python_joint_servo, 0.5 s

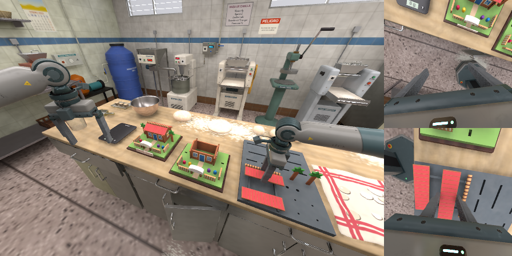R joints 96 69 -104 123 -92 82 -9, 476 -376 71, -1 0 -100, 90 -44 -1, 51. L joints 105 57 -89 102 -79 102 -134, 575 364 253, 0 0 -100, 0 -100 0, 128. Torso joints 752. Base. Camera 143 -9 594, 81 -7 -58, -9 -100 0
right.servo_j([1.677, 1.203, -1.808, 2.153, -1.607, 1.436, -0.164])
right.gripper.move(0.051)
left.servo_j([1.838, 0.993, -1.548, 1.782, -1.374, 1.780, -2.331])
left.gripper.move(0.128)
torso.move(0.752)
base.move(0.000, 0.000, 0.000)

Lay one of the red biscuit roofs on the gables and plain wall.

right.servo_j([1.775, 0.946, -1.748, 1.851, -1.297, 1.559, -0.223])
right.gripper.move(0.046)
left.servo_j([1.842, 0.992, -1.546, 1.780, -1.372, 1.784, -2.331])
torso.move(0.749)
